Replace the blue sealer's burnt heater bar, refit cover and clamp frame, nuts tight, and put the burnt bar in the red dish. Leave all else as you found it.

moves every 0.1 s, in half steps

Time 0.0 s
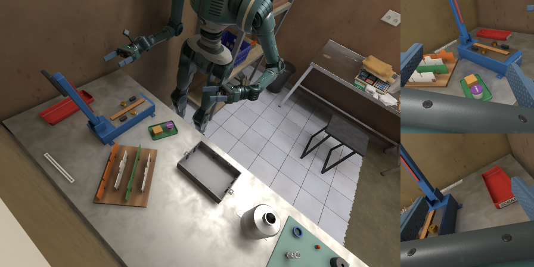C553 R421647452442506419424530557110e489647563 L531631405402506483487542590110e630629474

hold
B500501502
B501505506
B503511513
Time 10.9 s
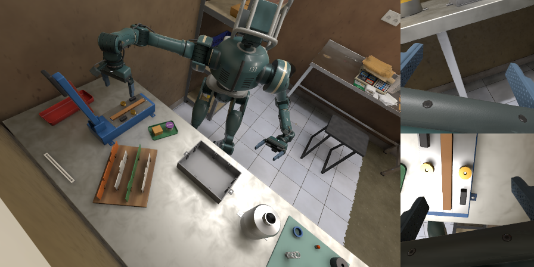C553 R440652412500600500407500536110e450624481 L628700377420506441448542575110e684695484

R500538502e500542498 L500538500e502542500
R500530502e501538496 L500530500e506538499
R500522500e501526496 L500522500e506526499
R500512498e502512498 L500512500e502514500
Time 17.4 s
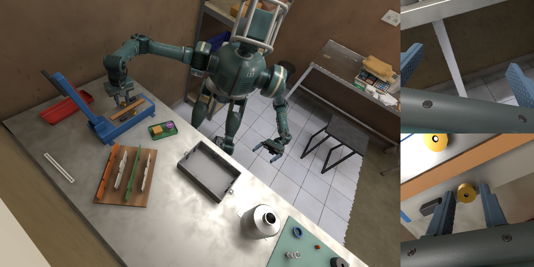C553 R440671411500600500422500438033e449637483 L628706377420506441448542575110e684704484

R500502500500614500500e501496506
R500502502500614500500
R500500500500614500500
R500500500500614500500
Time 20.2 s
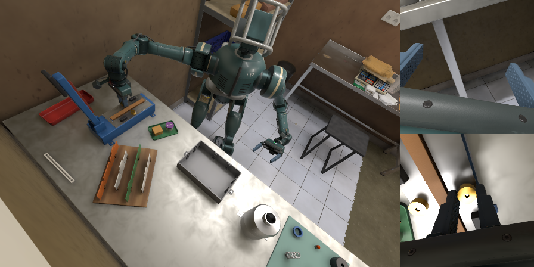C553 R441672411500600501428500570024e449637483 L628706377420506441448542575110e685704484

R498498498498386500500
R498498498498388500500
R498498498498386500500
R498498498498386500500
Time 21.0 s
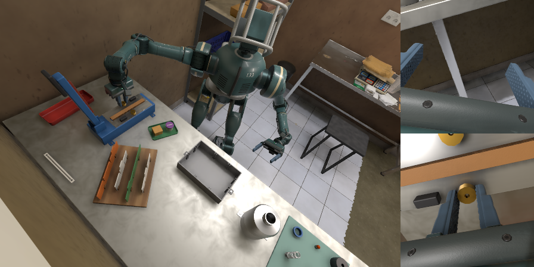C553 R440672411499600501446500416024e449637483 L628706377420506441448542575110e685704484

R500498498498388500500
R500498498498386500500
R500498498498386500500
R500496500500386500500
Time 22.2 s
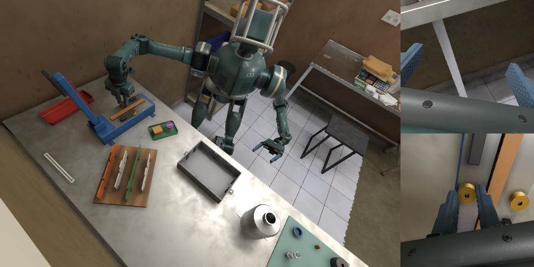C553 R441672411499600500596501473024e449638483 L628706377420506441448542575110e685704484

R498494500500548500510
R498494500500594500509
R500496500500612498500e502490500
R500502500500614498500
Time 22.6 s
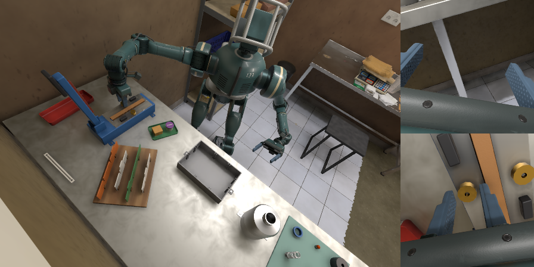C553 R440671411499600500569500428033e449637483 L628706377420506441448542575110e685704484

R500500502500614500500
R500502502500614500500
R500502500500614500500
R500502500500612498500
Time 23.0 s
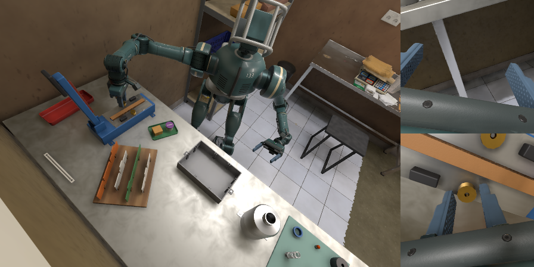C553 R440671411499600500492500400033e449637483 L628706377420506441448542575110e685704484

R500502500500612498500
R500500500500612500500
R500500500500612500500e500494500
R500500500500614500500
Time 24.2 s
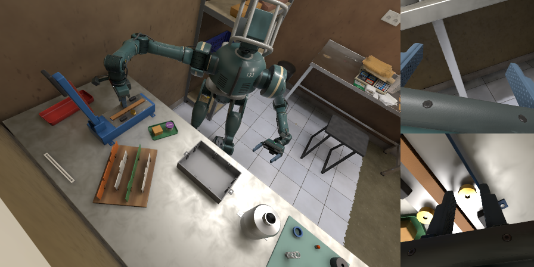C553 R440672411500600500455500589033e449637483 L628706377420506441448542575110e684704484

R500502500500614498500
R500500500500612500500
R500500500502614500500
R500500500500614498500e500496502
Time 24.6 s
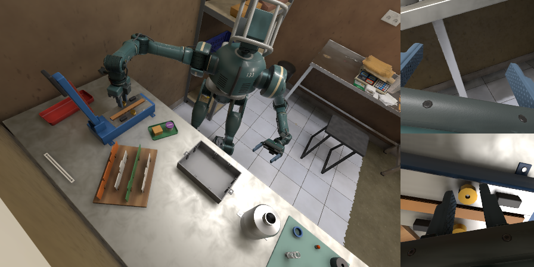C553 R440672411500600499526501597033e449637483 L628706377420506441448542575110e684704484

R500502500500614498500
R500500500500614500500
R500500500502614500500
R500500500500598500468
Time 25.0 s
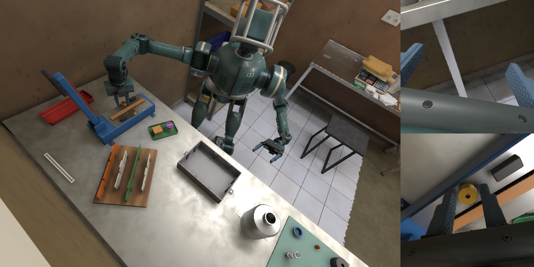C553 R440672411500600499593501537032e449637484 L628706377420506441448542575110e684704484

R500500500500522500500
R500500500500438500500e501496504
R498500500500394500500
R498500500500386500500
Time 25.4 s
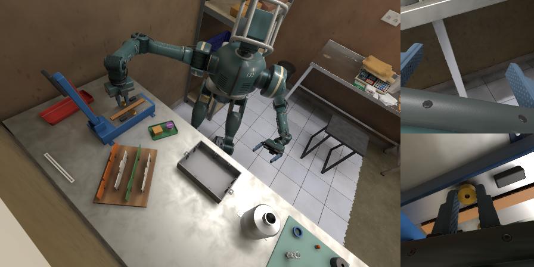C553 R441672411500600499569500572024e449637484 L628706377420506441448542575110e684704484

R498500500500384500500
R498500500500384500500
R498500498500384500500
R498500498500386502500e502494500
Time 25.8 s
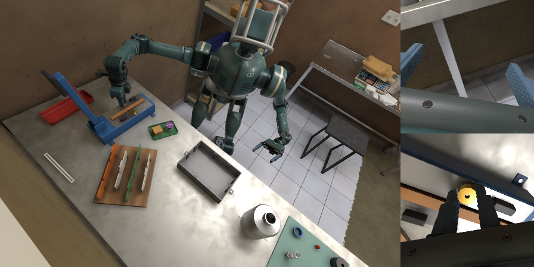C553 R441672411500600500493500600024e449637483 L628706377420506441448542575110e684704484

R498500498498384502500
R498500500498384500500
R498500500498386500500
R498500498498386500500
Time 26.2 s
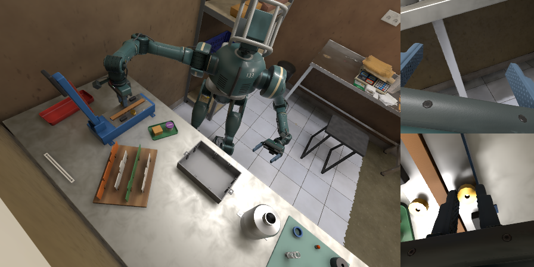C553 R441672411500600500421500561024e449637483 L628706377420506441448542575110e685704484

R498500498498386500500
R498500498498386500500
R498500498498386500500e500494500
R498500498498386500500
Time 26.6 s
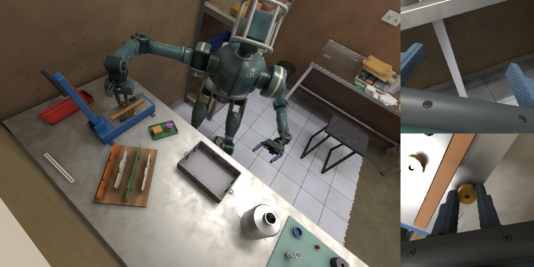C553 R441672411500600501402500483024e449637483 L628706377420506441448542575110e685704484

R498500498498388500500
R498500498498388500500
R498500498498386500500
R498498498498386500500
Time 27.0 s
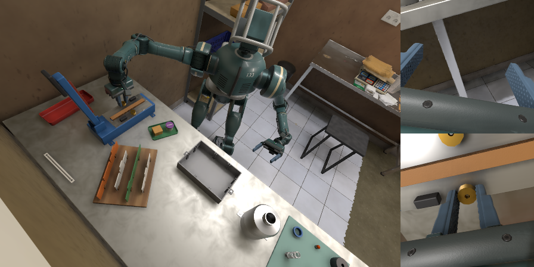C553 R441672411500600501446500416024e449637483 L628706377420506441448542575110e685704484

R498498498498386500500
R498498498498386500500e500496502
R498498498498388500500
R498496498498386500500
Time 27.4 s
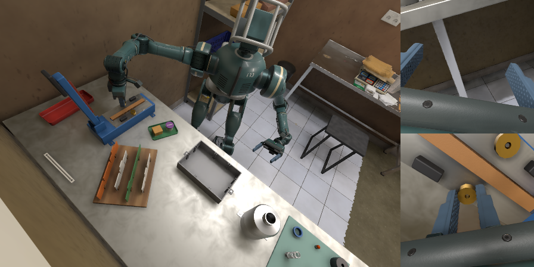C553 R441672411500600500526501403024e449637483 L628706377420506441448542575110e685704484

R498496498498388500500
R498494498498386500500
R498494500498386500500
R498494500498394500500e501494504
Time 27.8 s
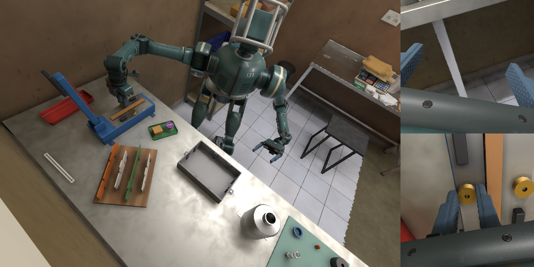C553 R441672411499600500589501454024e449638483 L628706377420506441448542575110e685704484

R498494500498432500500
hold
hold
hold
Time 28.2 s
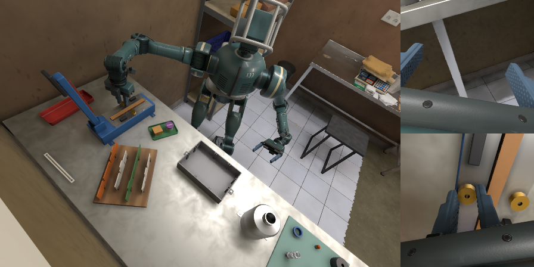C553 R441672411499600500596501473024e449637483 L628706377420506441448542575110e685704484

R498494500498546500510
R498494500498594500509
R498496500498614500500
R500502500500614498500
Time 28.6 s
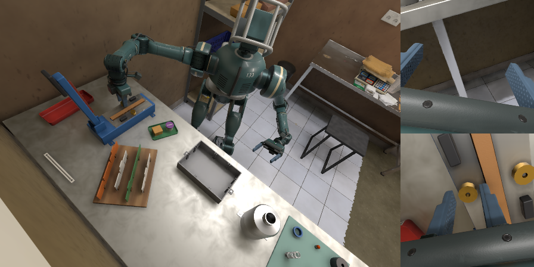C553 R440671411499600500561501421033e449637483 L628706377420506441448542575110e685704484

R500502500500612498500
R500500500500614500500
R500500500500614500500e500496502
R502500500500614500500
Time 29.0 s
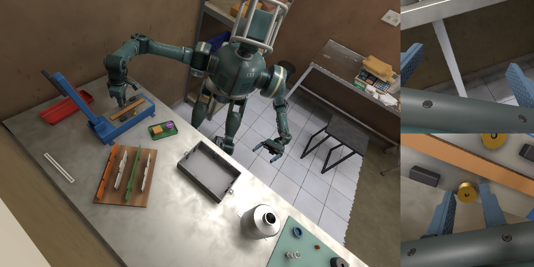C553 R440671411499600500483500401033e449637483 L628706377420506441448542575110e685704484

R502500500500614500500
R500502500500614500500
R500500500500614498500
R500500500500614498500e501498504
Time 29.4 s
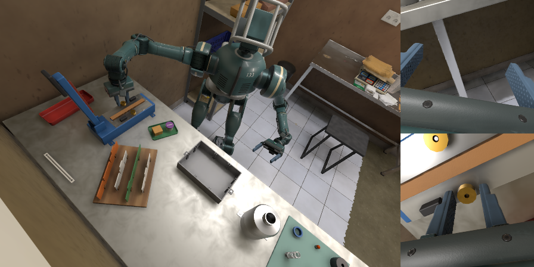C553 R440671411500600500416500446033e449637483 L628706377420506441448542575110e684704484

R500500500500614500500
R500500500500614500500
R500502500500614500500
R500502500500612500500
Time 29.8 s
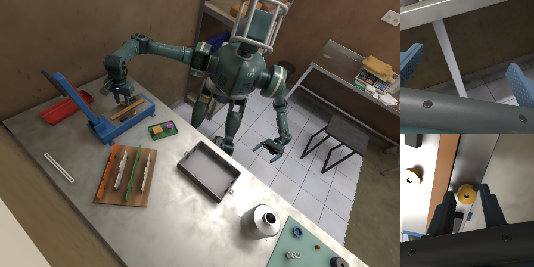C553 R440672411500600500404500527033e449637483 L628706377420506441448542575110e685704484

R500500500500614500500e501494504
R500500500500614500500
R500500498500616500500
R500502500500614498500
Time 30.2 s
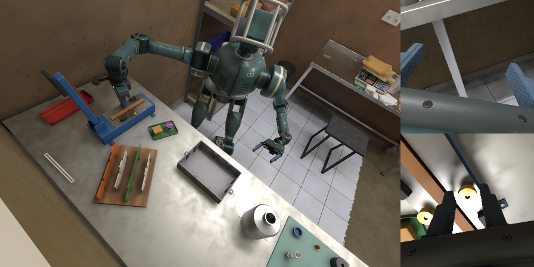C553 R440672411500600500455500589033e449637483 L628706377420506441448542575110e684704484

R500500500500612498500
R500500500500614500500
R500500500502612500500
R500500500500614500500e501496504
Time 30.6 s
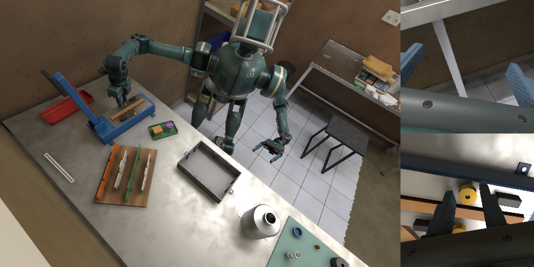C553 R440672411500600500536500593033e449637483 L628706377420506441448542575110e684704484

R500500500500614500500
R500500500500612498500
R500502500500614498500
R500502500500598500468
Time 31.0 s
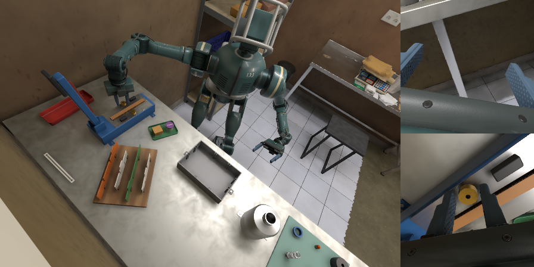C553 R440672411500600499593501537033e449637484 L628706377420506441448542575110e684704484

R500500500500520500500
R500500500500438500500
R498500500500396500500e500496502
R498500500500384500500
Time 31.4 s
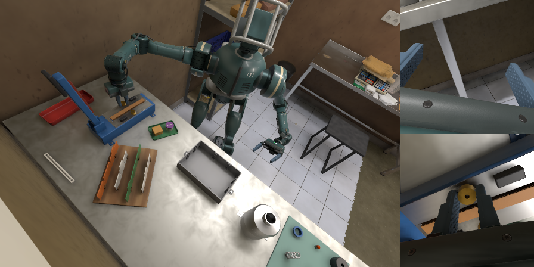C553 R441672411500600499569500572023e449637484 L628706377420506441448542575110e684704484

R498500500500384502500
R498500500500386502500
R498500500500384502500
R498500498498386502500
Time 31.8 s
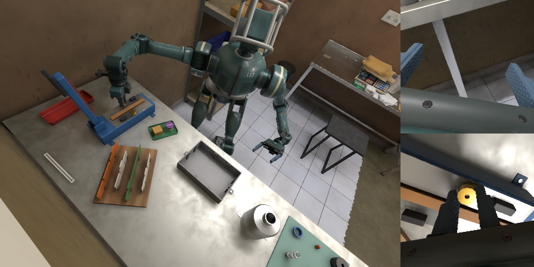C553 R441672411501600500503500600023e449637483 L628706377420506441448542575110e684704484

R498500498498386502500e501496504
R498498498498386500500
R498498498498386500500
R498498498498386500500
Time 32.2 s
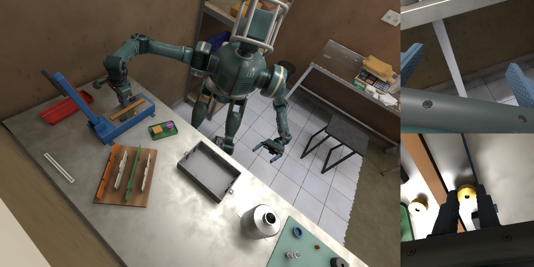C553 R441672411500600501421500561023e449637483 L628706377420506441448542575110e684703484

R498498498498386500500
R498498498498388500500
R498498498498388500500e501498506
R498498498498386500500
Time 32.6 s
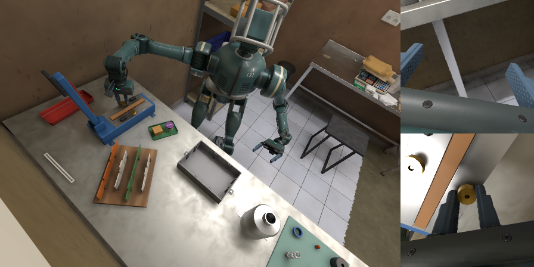C553 R441672411500600501401500483023e449637483 L628706377420506441448542575110e684704484

R498498498498386500500
R500498498498388500500
R500498498498388500500
R500498498498384498500
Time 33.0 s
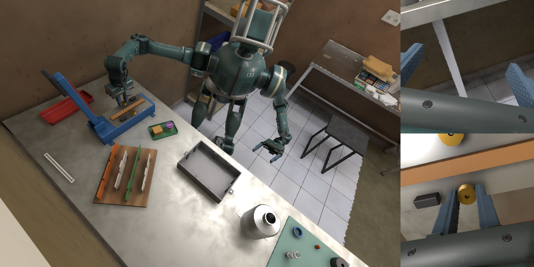C553 R440672411499600501438500422023e449637483 L628706377420506441448542575110e685704484

R500498498498386498500e500494502
R500498498498386500500
R500498498500386500500
R500496500500386500500
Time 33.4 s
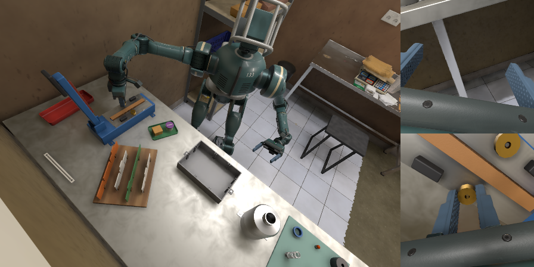C553 R440672411499600500526500404023e449637483 L628706377420506441448542575110e684704484

R500496500498386500500
R500494500498386500500
R500494500498386500500
R500494500498394500500e501496504
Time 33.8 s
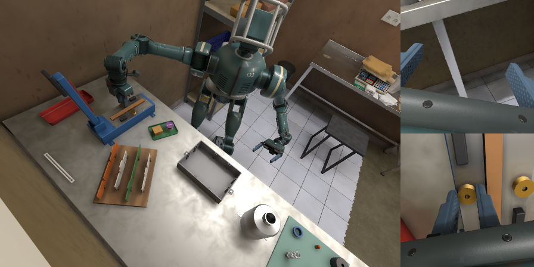C553 R441672411500600500589500454023e449638483 L628706377420506441448542575110e684704484

R500494500498432500500
R498494500498474500500
hold
hold
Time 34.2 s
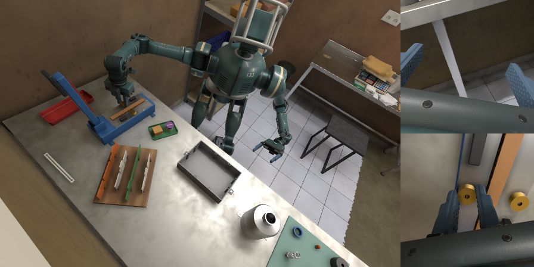C553 R441672411500600500597500474023e449637483 L628706377420506441448542575110e685704484

R498494500500548500510
R498494500500594500500
R500496500498614500500
R500502500500616500500
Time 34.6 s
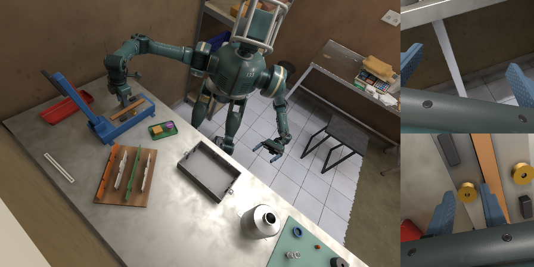C553 R440671411499600500570500428033e449637483 L628706377420506441448542575110e684704484

R500502500500614498500
R500500500500612498500e501496504
R500502502500612500500
R500500500500614500500
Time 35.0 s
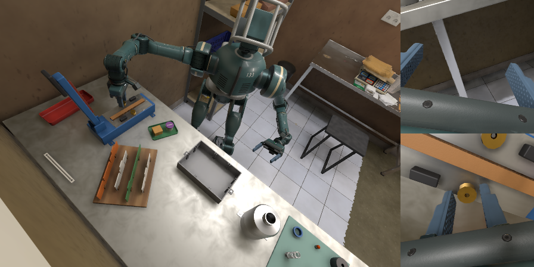C553 R440671411499600500483500401033e449637483 L628706377420506441448542575110e684704484

R500502500500614500500
R500500500500614500500
R500500500500614498500
R500500500500614498500e501496504
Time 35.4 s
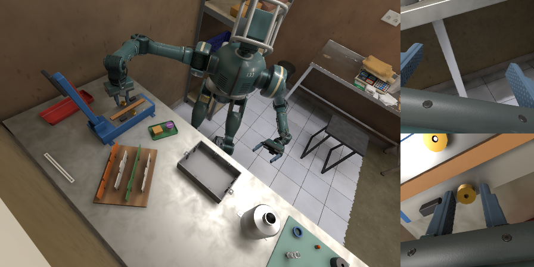C553 R440671411500600500421500438033e449637483 L628706377420506441448542575110e684704484

R500502500500614500500
R500500500500614500500
R500500500500614500500
R500500500500614500500
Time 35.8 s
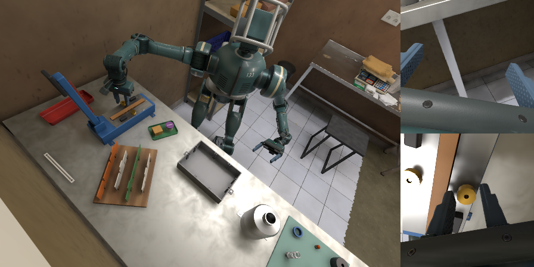C553 R440671411500600500404500527033e449637483 L628706377420506441448542575110e684704484

R502502500500614500500
R500502500500612498500e501496504
R500500500500614498500
R500500500500614500500
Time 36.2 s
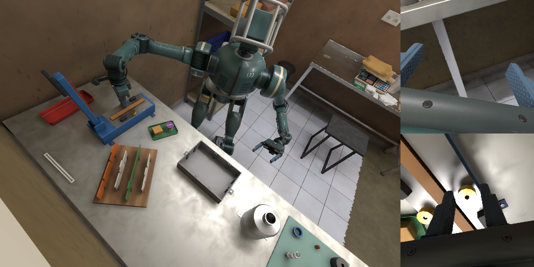C553 R440672411500600499455501589033e449637484 L628706377420506441448542575110e684704484

R500502500502614500500
R500500500500614500500
R500500500500614500500
R500500500500614498500e500496502
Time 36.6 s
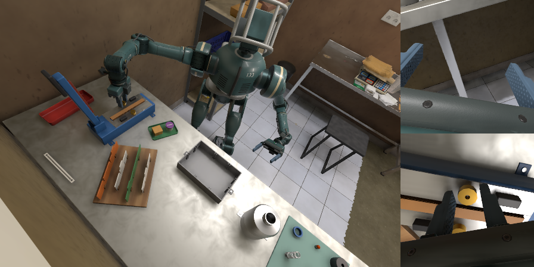C553 R440672411500600500535501594033e449637484 L628706377420506441448542575110e685704484

R500500500500614498500
R500500500500614500500
R500502500502612500500
R500502500500598500467
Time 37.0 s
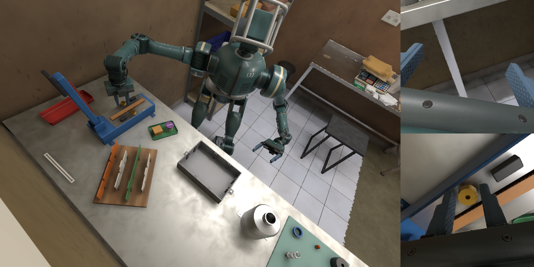C553 R440672411500600500593501538033e449637484 L628706377420506441448542575110e685704484

R500500500500522500500
R500500500500438500500e501496504
R498498500500394500500
R498498500500388500500
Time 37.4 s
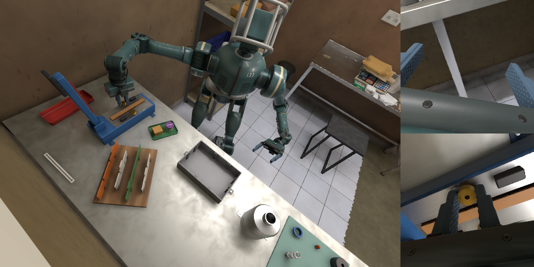C553 R441672411500600499569501572023e449637484 L628706377420506441448542575110e684704484

R498498500500384500500
R498498500500384500500
R498498498500384500500
R498498498500384502500e502492500
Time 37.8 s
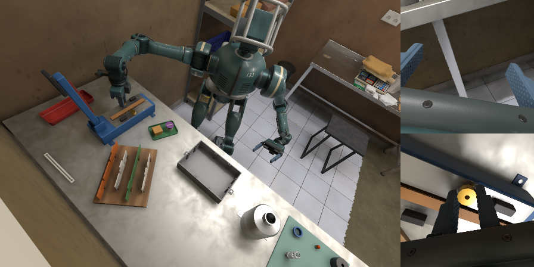C553 R441672411501600500503500600023e449637483 L628706377420506441448542575110e684704484

R498498498498386502500
R498498500498386500500
R498498500500384500500
R498498498498386502500
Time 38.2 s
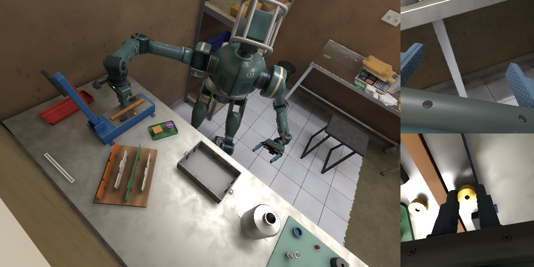C553 R441672411500600500428500569023e449637483 L628706377420506441448542575110e685704484

R498498498498386500500
R498498498498386500500
R498498498498386500500
R498498498498388500500e500494502
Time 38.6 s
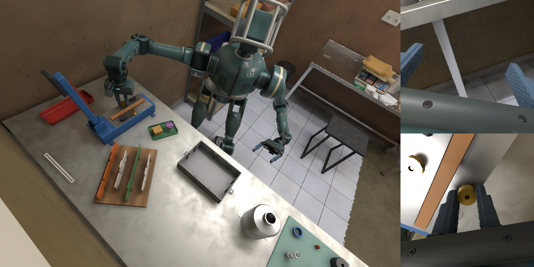C553 R441672411500600501400500494023e449637483 L628706377420506441448542575110e685704484

R498498498498384500500
R498498498498384500500
R498498498498388500500
R498498498498386500500
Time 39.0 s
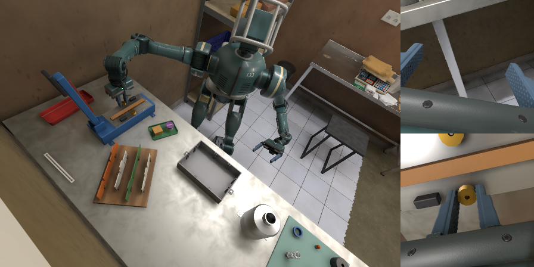C553 R441672411500600501438500422023e449637483 L628706377420506441448542575110e685704484

R498498498498386500500
R498498498498388500500
R498496498498388500500e501496504
R498496498498386500500
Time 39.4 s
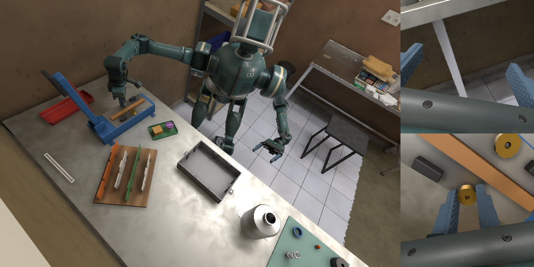C553 R441672411500600501526501403023e449637483 L628706377420506441448542575110e685704484

R498494498498384500500
R498494498498386500500
R498494498498386500500
R498494498498394500500
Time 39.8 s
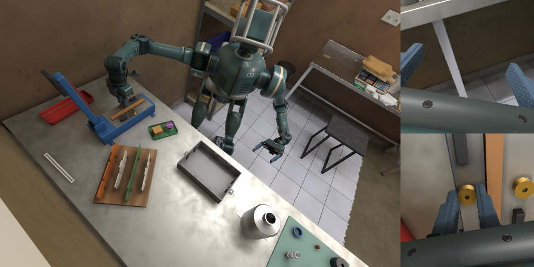C553 R441672411499600500589501455023e449638483 L628706377420506441448542575110e685704484

R498494500498434500500
hold
R498494500498496498500
hold
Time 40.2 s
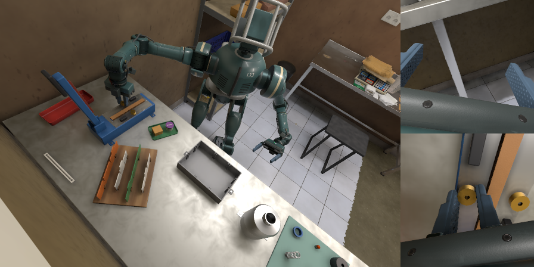C553 R441672411499600500596500473023e449638483 L628706377420506441448542575110e685704484

hold
R498494498500546500510e502490500
R498494500500592500500
R500496500500614500500
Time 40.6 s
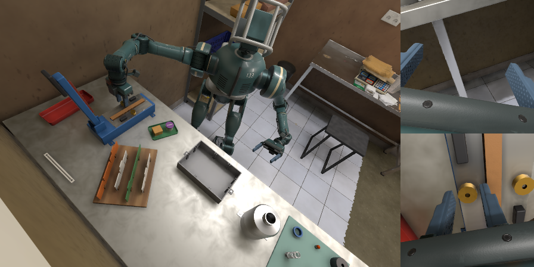C553 R440671411499600500577501436033e449637483 L628706377420506441448542575110e685704484

R500502500500614498500
R500502500500614498500
R500500500500614500500
R500500500500616500500
